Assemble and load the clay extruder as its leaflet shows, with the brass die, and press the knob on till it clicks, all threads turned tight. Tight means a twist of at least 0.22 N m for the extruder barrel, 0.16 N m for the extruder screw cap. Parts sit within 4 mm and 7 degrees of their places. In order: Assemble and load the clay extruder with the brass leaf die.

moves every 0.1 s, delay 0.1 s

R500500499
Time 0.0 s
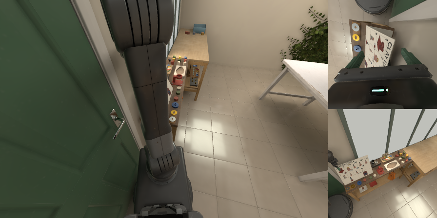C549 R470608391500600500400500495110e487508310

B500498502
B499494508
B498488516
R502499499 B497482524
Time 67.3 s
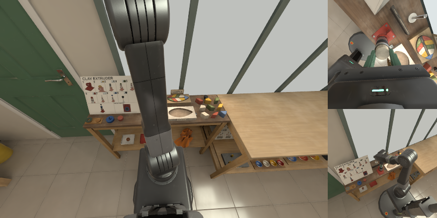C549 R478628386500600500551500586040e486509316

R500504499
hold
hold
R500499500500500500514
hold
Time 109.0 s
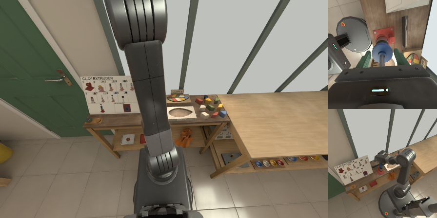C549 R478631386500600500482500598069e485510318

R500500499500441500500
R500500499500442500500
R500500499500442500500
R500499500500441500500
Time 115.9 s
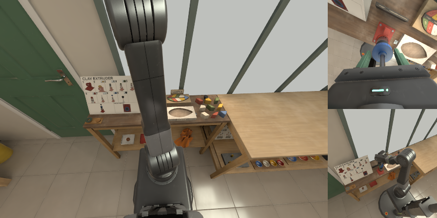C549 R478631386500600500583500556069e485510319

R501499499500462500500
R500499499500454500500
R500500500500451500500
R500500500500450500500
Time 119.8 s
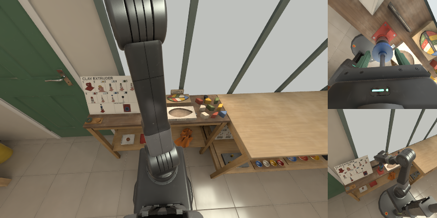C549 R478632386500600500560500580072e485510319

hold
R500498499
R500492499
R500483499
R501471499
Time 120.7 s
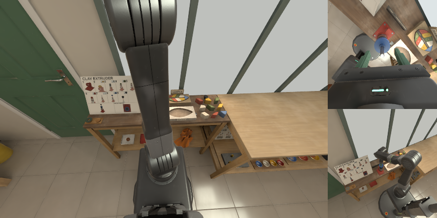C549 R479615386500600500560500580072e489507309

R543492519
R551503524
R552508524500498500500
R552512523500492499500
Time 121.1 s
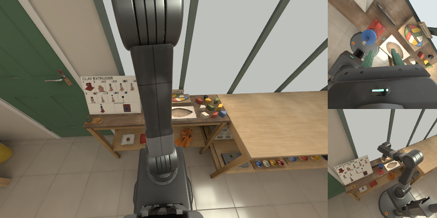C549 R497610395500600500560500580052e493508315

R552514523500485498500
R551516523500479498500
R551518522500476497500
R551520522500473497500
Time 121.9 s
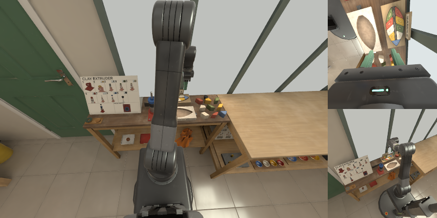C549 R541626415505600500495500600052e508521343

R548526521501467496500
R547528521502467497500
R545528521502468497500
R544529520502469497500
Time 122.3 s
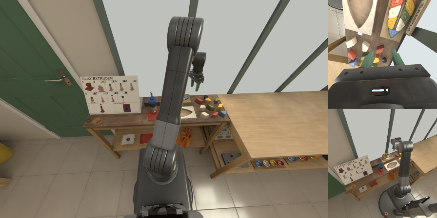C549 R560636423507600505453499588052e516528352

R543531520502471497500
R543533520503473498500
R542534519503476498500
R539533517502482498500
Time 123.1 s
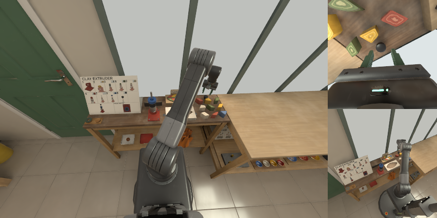C549 R594663439505599513410499544052e539557370

R501501500
hold
hold
hold
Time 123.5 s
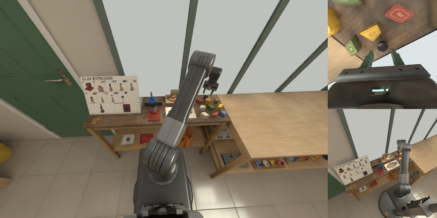C549 R596665440506599514410500543052e540559371

R499499499
hold
R498498499
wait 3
R499505499
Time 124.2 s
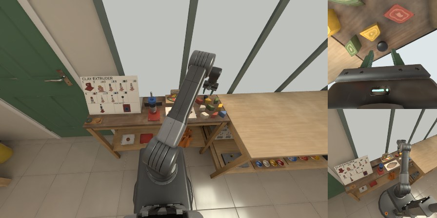C549 R595664440506599514410500543052e540559371

R499512499
R499517500
R499518500
R499517499
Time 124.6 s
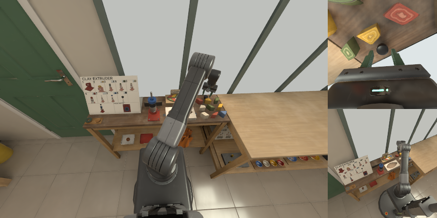C549 R595670440506599514410500543052e540561372

R499512499
R499506499
R499501499
hold
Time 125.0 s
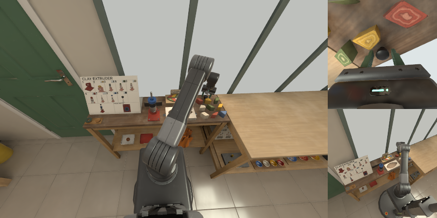C549 R595675440506599514410500543052e541565373

R499499499500500500473
hold
hold
hold
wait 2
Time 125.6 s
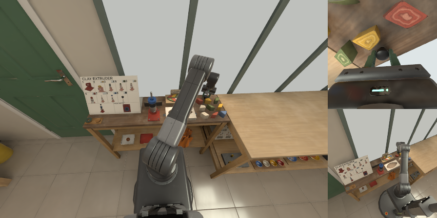C549 R595675440506599514410500543036e541565373

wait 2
R497490498
R493480497
R484467493
R475458488
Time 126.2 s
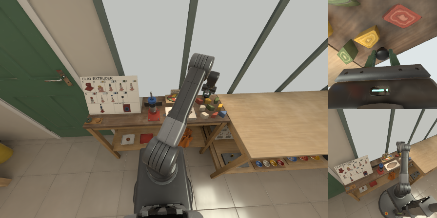C549 R593670439506599514410500543036e538558371

R466454484
R461456482
R458459482
R457461481
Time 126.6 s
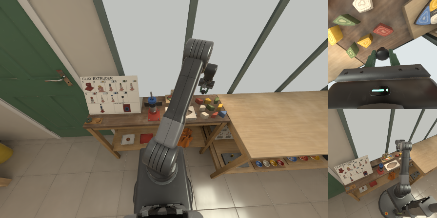C549 R578651432507599514410500543036e527539360

R455463480
R453464478
R452466478
R452468478
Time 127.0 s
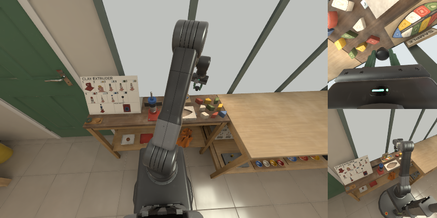C549 R559635424507599514410500543036e514524347

R451470477
R449471477
R449473476
R449475476
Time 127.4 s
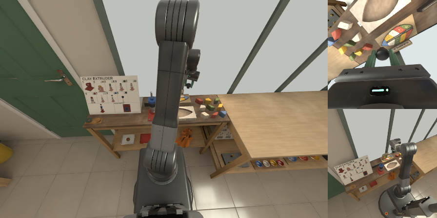C549 R538622414507599514410500543036e502514331

R448477476
R447479476
R446481475
R446483475
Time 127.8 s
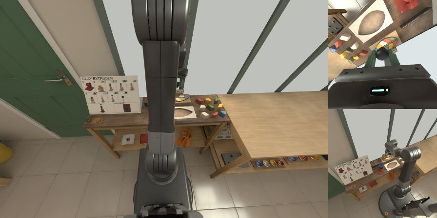C549 R515612404507599514410500543036e495508315

R446485474
R446488474
R447492475
R451495477
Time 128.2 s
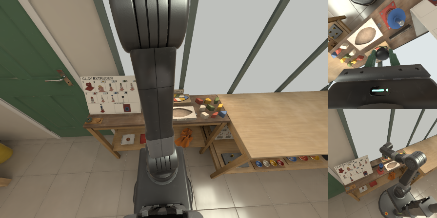C549 R495607394507599514410500543036e492506304

R463499483
R477501489
R489502495
hold
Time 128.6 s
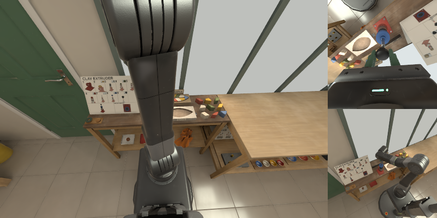C549 R479606387507599514410500543036e492506298

hold
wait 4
R501500500
hold
hold
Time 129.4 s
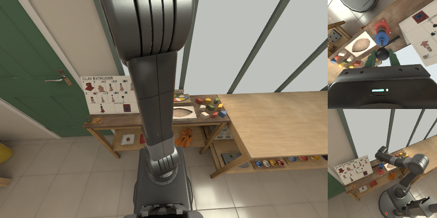C549 R478607386506599514410500543036e492506298

hold
R501505500
R501509500
R501510500
R500508500
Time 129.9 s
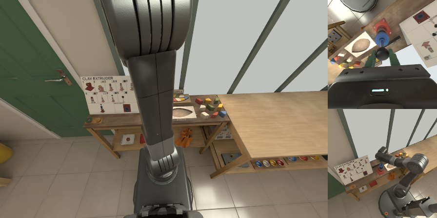C549 R478609386506599514410500543036e491506300

R500508499
R500508499
R500507500
R500505500
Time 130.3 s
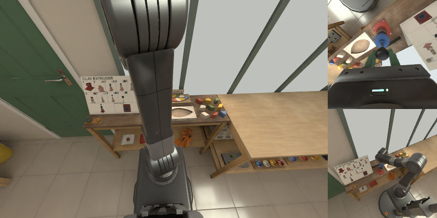C549 R478612386506599514410500543036e490506301

R500508500
R501509500
R501509500
hold
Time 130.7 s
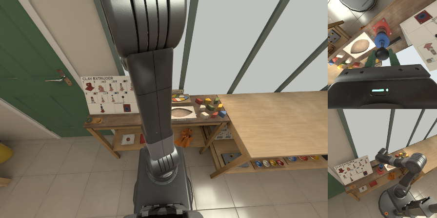C549 R478613387506599514410499543036e490506302

hold
R500504499
R500499499499500500521
R500499500
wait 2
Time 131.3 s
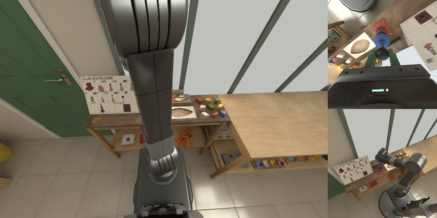C549 R478613386506599514410500543036e490506301

hold
hold
hold
hold
R501493500
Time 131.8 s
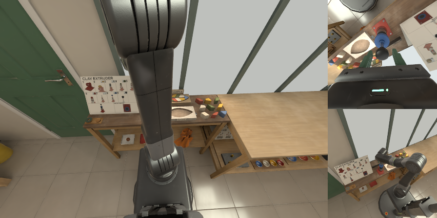C549 R478613386506599514410500543057e490506302

R501484499
R501471497
R500463494
R500466479497501502500
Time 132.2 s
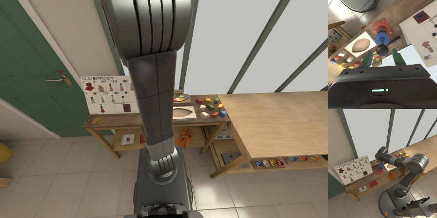C549 R478603386506599514410500543057e493505295

R501475464493501503500
R502486457492500503500
R501496457492500504500
R501500467494500503500
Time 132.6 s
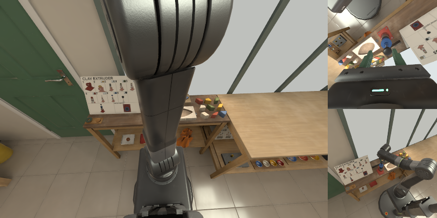C549 R478594373503600506410500544057e498505285

R501501479496500502500
R500501490
hold
hold
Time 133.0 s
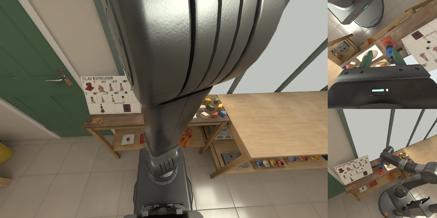C549 R479594363499600501410499544057e501506278

hold
hold
hold
hold
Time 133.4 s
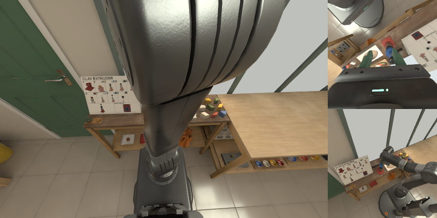C549 R479594363499600500410499544057e501506278

hold
hold
hold
hold
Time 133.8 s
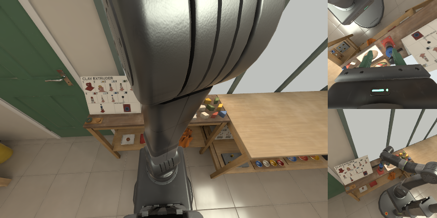C549 R479594363499600500410499544057e501506278

done
